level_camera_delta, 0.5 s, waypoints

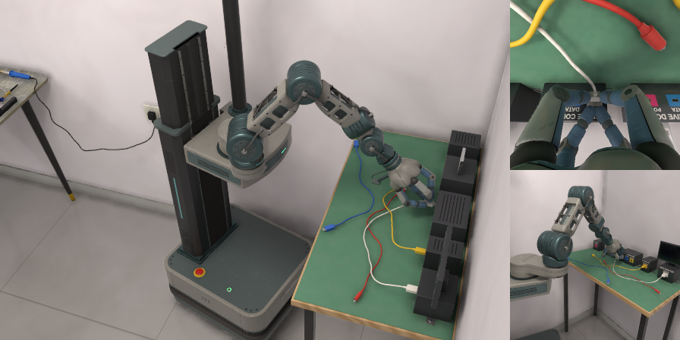R 458 1340 1315, 67 70 -25, 71 -50 49, 16, tips 0 -23 156, 24 0 157, 0 12 152, -11 0 152. Camera 1401, -4 67 74, 100 6 0

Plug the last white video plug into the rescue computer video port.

R505499497500500500484t500512494i480501490m500491495r508500495
